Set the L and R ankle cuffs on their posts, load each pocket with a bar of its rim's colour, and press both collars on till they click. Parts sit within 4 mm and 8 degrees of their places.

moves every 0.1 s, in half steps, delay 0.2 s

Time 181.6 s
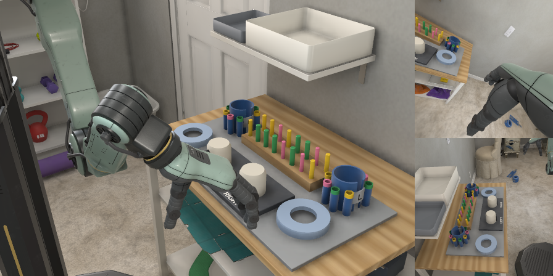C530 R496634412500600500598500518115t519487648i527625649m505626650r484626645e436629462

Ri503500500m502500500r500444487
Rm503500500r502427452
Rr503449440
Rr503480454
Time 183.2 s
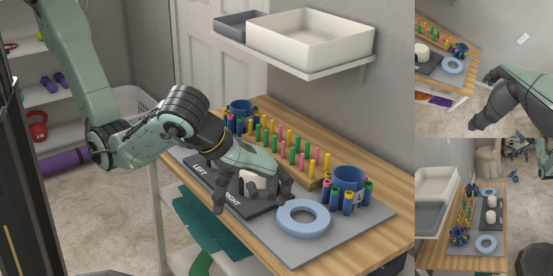C530 R518644435499600500596501529106t520494649i531619650m508620650r487549580e442633475

R578538587501486499500
R581536587500486500500
R581536587500488497500
R579536588500488497500
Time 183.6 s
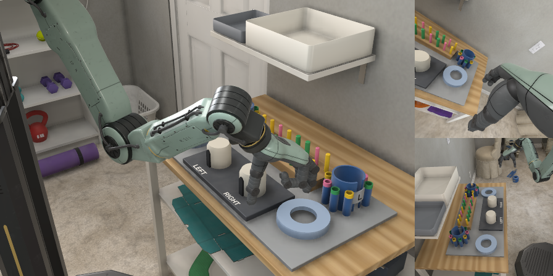C530 R535653455499600500592501539107t520493649i531619650m508620650r487548580e448635484

R579536588501488499500
R581536587501488499500
R579538585500488497500
R581536587500488497500
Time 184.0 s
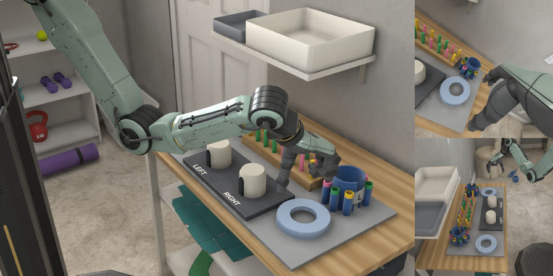C530 R553661474499600500588501547107t520493649i531619650m508620650r487548580e456633491

R581536587500488497500
R581536587500488497500
R579536585500488497500
R572530576500488497500
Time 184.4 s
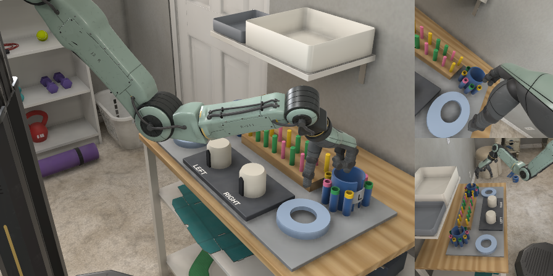C530 R571669494499600500583501555107t520493649i531619650m508620650r487548580e467628498

R564526566500490497500
R554524557503492497500
R542518543503494497500
R530510530500496497500
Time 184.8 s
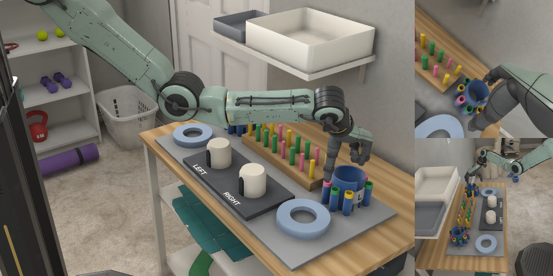C530 R586677510499600499578501563107t520493649i531619650m508620650r487548580e480618503

R515504513
R504500501
hold
hold
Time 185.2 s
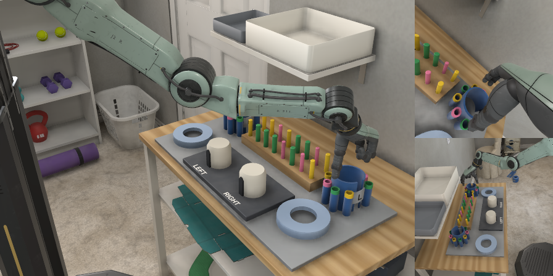C530 R591679516499600500576501565107t520493649i531619650m508620650r487548580e487610506

hold
R500516500t500502500m500499500
R499530499t500505500i500496500m500495500
R500534497t500505500
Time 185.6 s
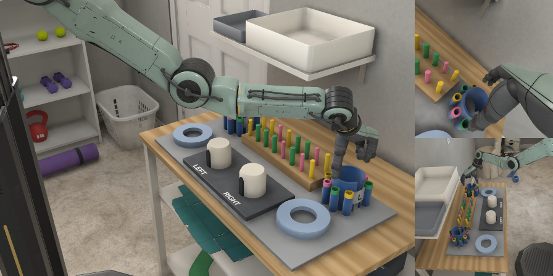C530 R591679516500600500576500565107t520493649i531619650m508620650r487548580e487610505

R501530499t500505500i500496500m500495500
R500518500t500505500i500496500m500495500
R500508500t500505500i500496500m500495500
Rt500505500i500496500m500495500
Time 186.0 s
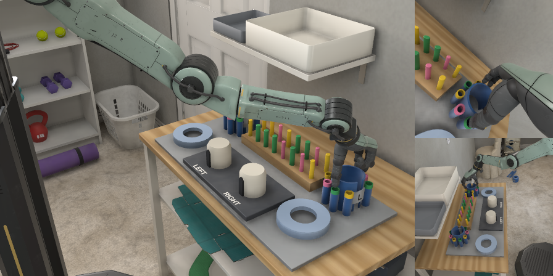C530 R591686516500600500576500564095t520499649i531614650m508614650r487548580e489608505

Rt499500500i500496500m500495500
Rt500499500i500496500m500495500
Ri500496500m501500500
Ri500496500m500501500
Rt500501500i500501500m500499500
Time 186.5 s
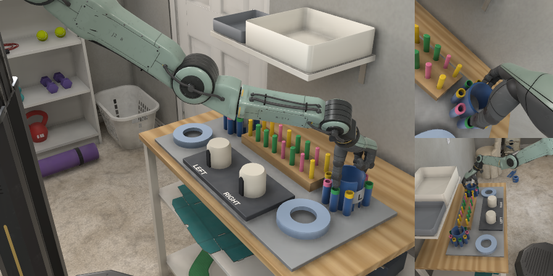C530 R591687516500600500576500564087t519502649i531608650m508608650r487548580e489608505

Rt500512501i499496500m500494500r500501498
Rt501523500i499491500m500489499r500500496
Rt501531499i499485500m500485498
Rr500500496
Rt501529498i499485500m500484498r500500497
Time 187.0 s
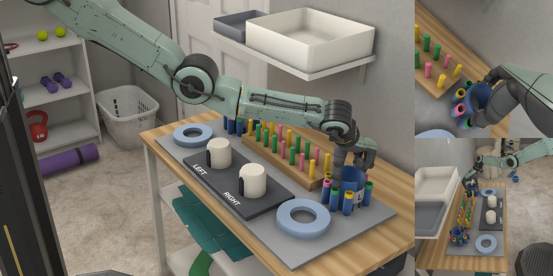C530 R591687516500600500576500564083t520504649i531607650m508607650r487549578e489608505

Rr500500497
Rr500501497
hold
R500498500r500501497
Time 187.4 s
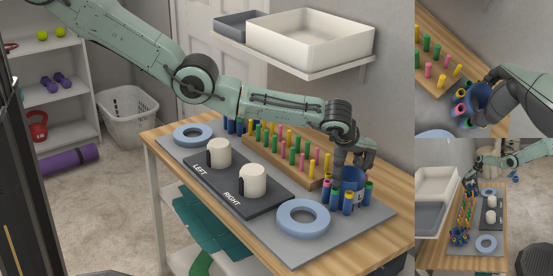C530 R591687516500600500576500564082t520505649i531606650m508607650r487548573e489608505

R500490500e500490500
R500474500r500501497e500474500
R500458500e499464499
R497448500e496466499
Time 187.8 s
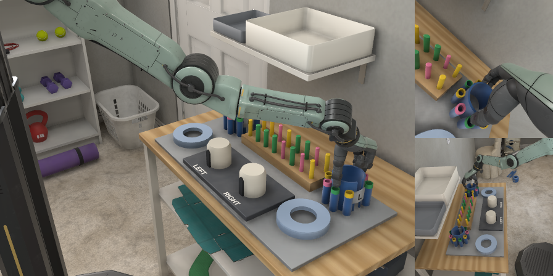C530 R591686516500600500576500564082t520505649i531606650m508606650r487550570e489607505

R497450500r499502499e497464500
R500454500e500458500
R501458501e501456499
R501462501e503454500
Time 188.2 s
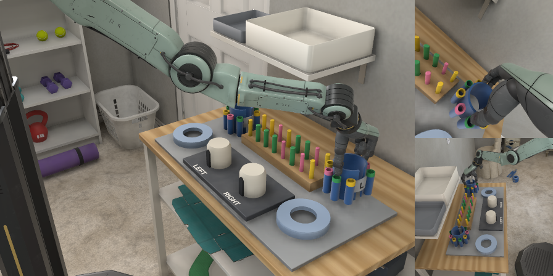C530 R591676516500600500576500564082t520505649i531606650m508606650r486551568e488599505

R500476500e506456500
hold
hold
hold
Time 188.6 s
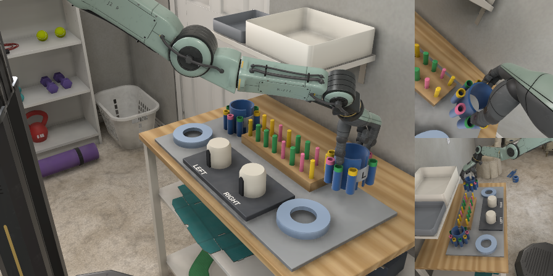C530 R591668516500600500576500565082t520505649i531606650m508606650r486552567e489589505

hold
hold
R490488502500504500500
R480478504500510500500
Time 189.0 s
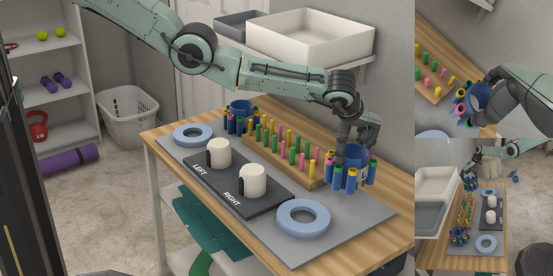C530 R591668516500600500576500564082t520505649i531606650m508606650r486552567e489589505

R476476505500512500500
R475476507500514500500
R468476511500518500500
R464476513501520501500
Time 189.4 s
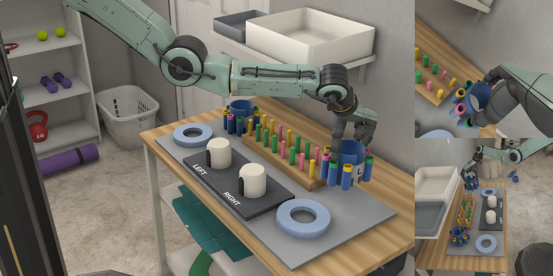C530 R588665516500600500580500560082t520505649i531606650m508606650r486552567e482598507

R462474515501520501500
R461472513500520500500
R453478519500524500500
R442482528500528500500
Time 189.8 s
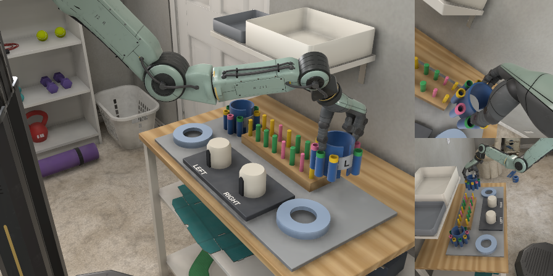C530 R580659519500600500588500547082t520505649i531606650m508606650r486552567e471609510

R432486536499532501500
R421490545500538503500
R406498555501546501500
R398506561500550500500
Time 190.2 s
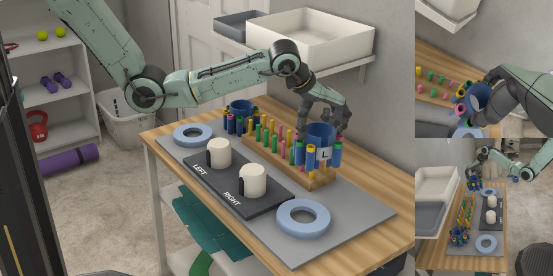C530 R568655524501600500596499527082t520505649i531606650m508606650r486552567e456619515

R397512563499552501500
R398512564500552503500
R401514564500550503500
R401514564500550503500
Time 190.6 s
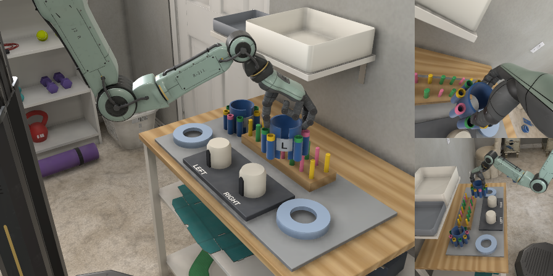C530 R546656537501600500599499489082t520505649i531606650m508606650r486552567e435627522

R398514564500550503500
R400512563500548503500
R401512564500548503500
R409512558499546504500
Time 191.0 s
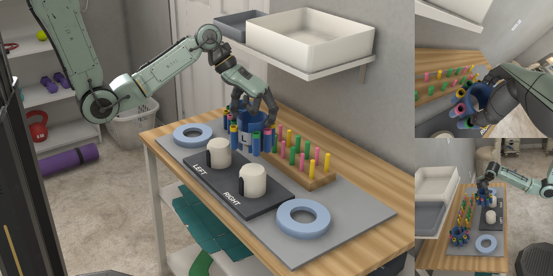C530 R524658551501600501588499452082t520505649i531606650m508606650r486552567e422630525

R431510546499534504500
R456506530500522503500
R481504515
R496502504
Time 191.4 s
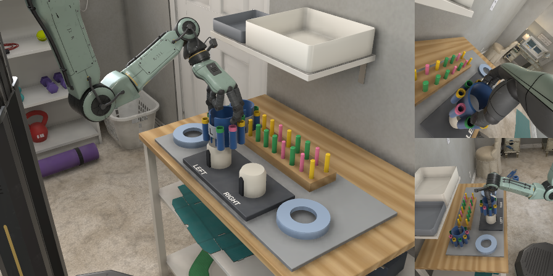C530 R505660563502600500567499426082t520505649i531606650m508606650r486552567e419630528

hold
R500500500500500503500
hold
hold
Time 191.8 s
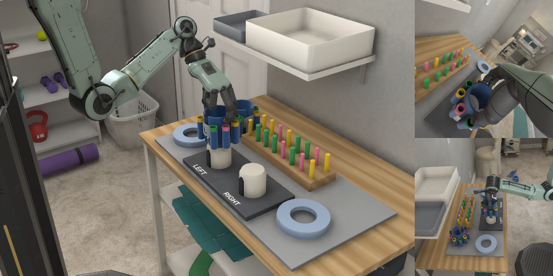C530 R502661565501600500564499423082t520505649i531606650m508606650r486552567e419630529

R501508499
R500518497501498501500
R500528497
R500536500
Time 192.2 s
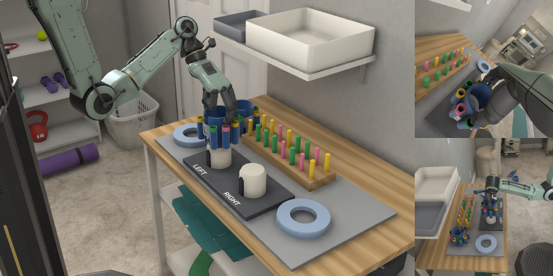C530 R502661565500600500564500423082t520505649i531606650m508606650r486552567e419630529

R500544500
R500550500
R500556500
R500556500
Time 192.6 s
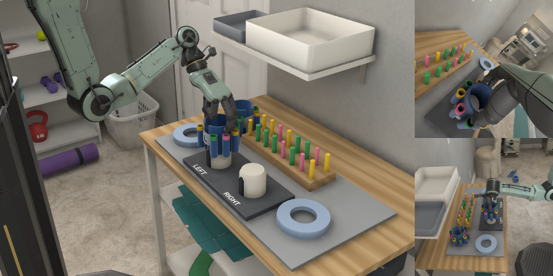C530 R502669564499600501564501424082t520505649i531606650m508606650r486552567e418630528

R499544499
R497526500
R499510501
R500502500
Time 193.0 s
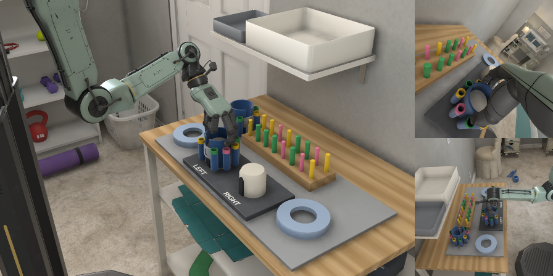C530 R502681564499600500564501423082t520505649i531606650m508606650r486552567e417630526

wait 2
R500502500500500500500t500515500i499492500m500492499
R500500500t501500500i500499500m500499500
Rt500499500i500501500m500501500
hold
Rt500501500i500501500m500501500
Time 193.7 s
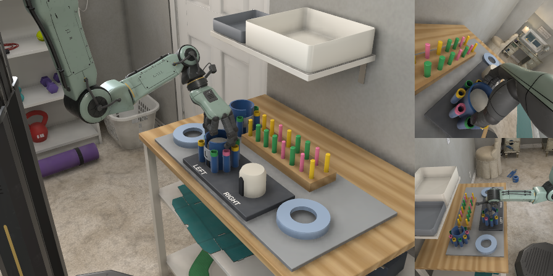C530 R502682565500600501564500423084t520503649i531607650m508607650r486552567e416630526

R500496500t500500501i500501500m500501500
R500478500t500496500i500506500m500506500r500500501
R502458504500496500500t500498500i500503500m500504500r500498503
R508448524500476500500t500496500i500505500m500505500r500498505
R516446547500452500500t500494500i499506500m500506500r500499506
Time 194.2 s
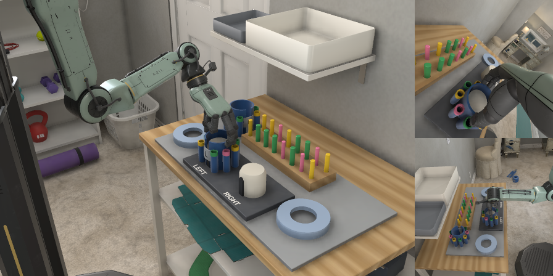C530 R502679565500600501565501424091t520500649i531611650m508611650r486552568e416630526

R525458571500442500500t500494500i499507500m500507500r501499506
R531474588500442500500r501499506
R534490599500442500500m500502500r501498505
R536504600501442499500r500499503
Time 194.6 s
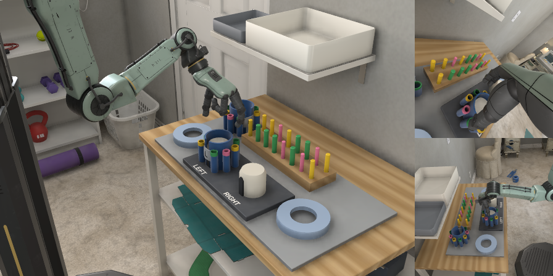C530 R506669577499600500587501451105t520494649i531619650m508619650r486550575e418630528

R536514600501442499500
R534520596501442499500r500500501
R533524592503440500500
R531528591503440500500
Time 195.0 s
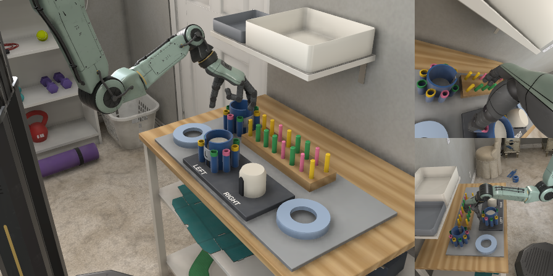C530 R514670599499600499600501494107t520493649i531619650m508619650r487548579e424628535

R530528589504442498500
R530528586504446498500
R524522568503456500500
R517516550503470500500
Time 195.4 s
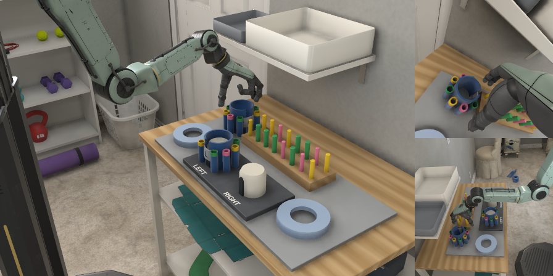C530 R521676619500600499592501538107t520493649i530619650m508619650r487548580e432625542

R508508527503484500500
hold
hold
hold
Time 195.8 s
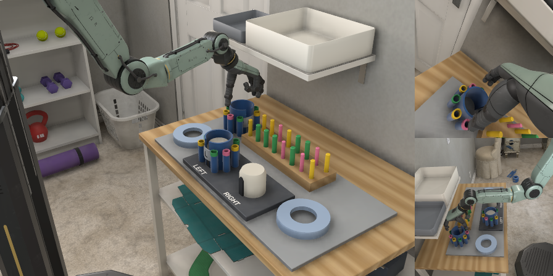C530 R524679628500600499583501556107t520493649i530619650m508619650r487548580e440621548

hold
R500518500t500503500i500497500m500497500
R500532500t500504500i500496500m500495500
R499534499t500504500i500496500m500495500
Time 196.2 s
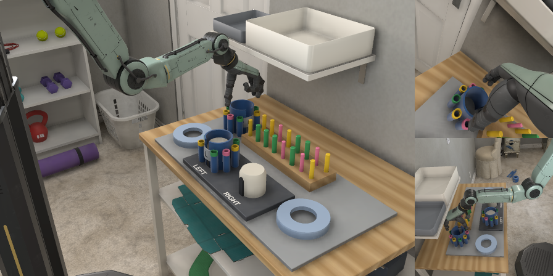C530 R524679628500600500583500556107t520493649i530619650m508619650r487548580e439621548

R500530500t500503500i500496500m500495500
R497520500t500504500i500496500m500495500
R499508501i500496500m500495500
R500502500t500503500i500496500m500495500
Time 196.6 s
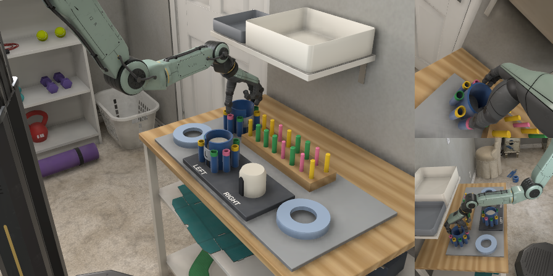C530 R524687628500600500583500556095t520498649i530613650m508613650r487548580e440621548

Rt500503500i500496500m500495500
Rt500503500i500496500m500495500
Rt499503500i500496500m500499500
Rt499498500i500496500
Rt500505500i500498500m500497500r500500499
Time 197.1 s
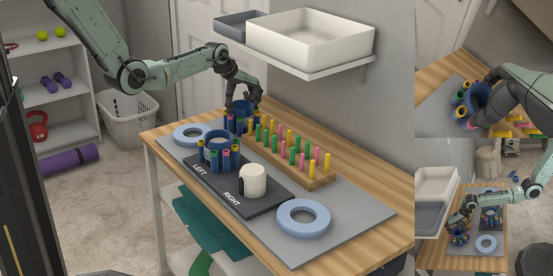C530 R524687628500600500583500556086t520502649i530608650m508607650r487548580e440621548

Rt501517500i500494500m500491499r500500497
Rt502529499i499489500m500487498r500500496
Rt501529499i499487500m500486498
R500498500t501530498i499485500m500484498r500500497
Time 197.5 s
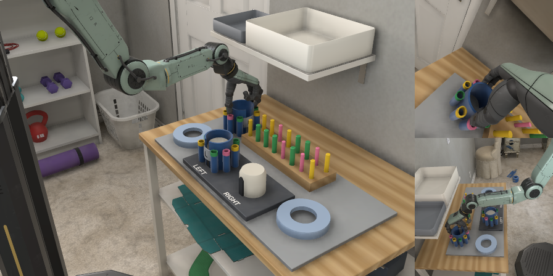C530 R524687628500600500583500555083t520503649i530606650m508606650r487548579e440621548

R500490500r500500497
R497480497500502500500r500500497
R480456490500514500500r500500497
R462432479500528500500r500501497
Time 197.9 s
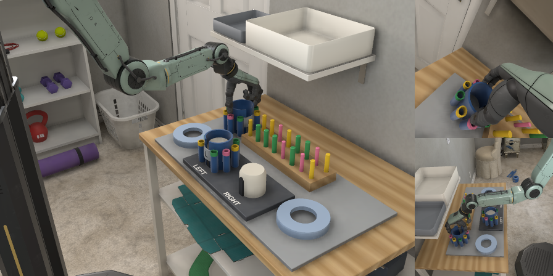C530 R524686628500600500583500555081t520505649i531606650m508605650r487549574e439621548

R452418464500536500500
R451416450500542500500t502529498r500501497
R457422431499548501500
R466430412499552501500
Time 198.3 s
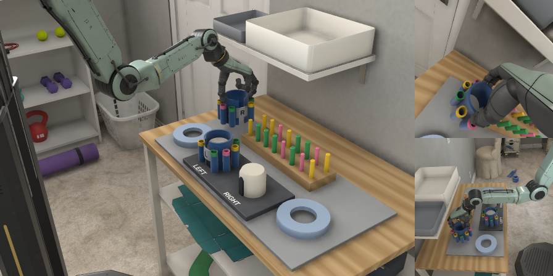C530 R517673623500600501592500539081t520505649i531606650m508605650r487549571e432624544

R478442396499552501500r499502499
R488454386496550502500
R500468381496546502500
R513478379499544501500
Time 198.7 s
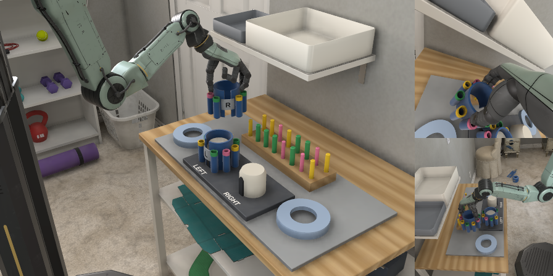C530 R509658605501600502600499502081t520505649i531606650m508605650r487550568e425628538

R524486379499542501500
R530492378496538502500
R534496379496538502500
R537500379497540500500
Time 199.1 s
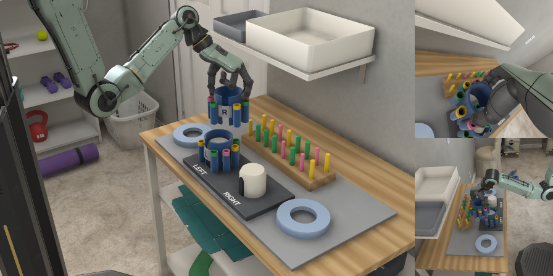C530 R511652579500600502595500469081t520505649i531606650m508605650r486552568e422629531

R535508381497544500500
R533518381497548500500
R531528385499548499500
R527536393499544499500
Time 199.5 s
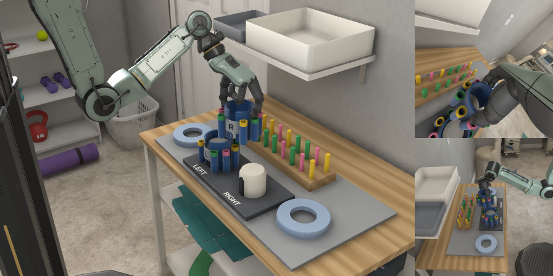C530 R519652553500600501582501442081t520505649i531606650m508605650r486552568e423629527

R521532414497534500500
R516524441497522500500
R508512470
R502504491499504499500
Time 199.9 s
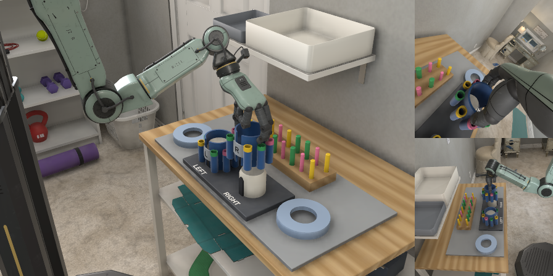C530 R525659530500600501559501420081t520505649i531606650m508605650r486552568e426629524

hold
hold
hold
R500508497
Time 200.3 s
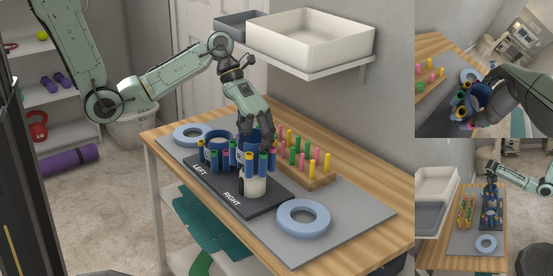C530 R526661526500600501555501417081t520505649i531606650m508605650r486552568e427629524

R500518497501502499500
R499528499
R500536500
R500544500t503529498r500500499
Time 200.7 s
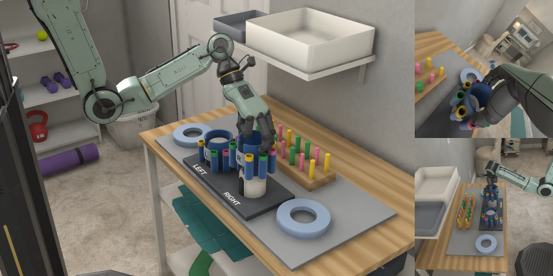C530 R526663526500600501555501416081t520505649i531606650m508605650r486552568e426629524

R500550500
R500556500
R500556500
R500542500
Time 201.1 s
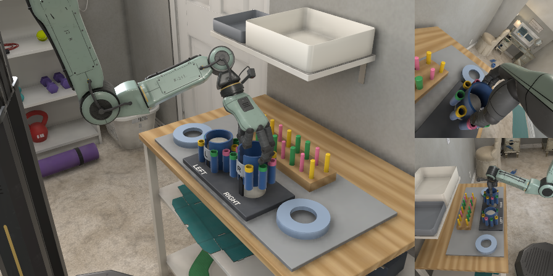C530 R526673526500600501554501416081t521505649i531606650m508605650r486552567e424629523

R500526500
R499512499
hold
hold
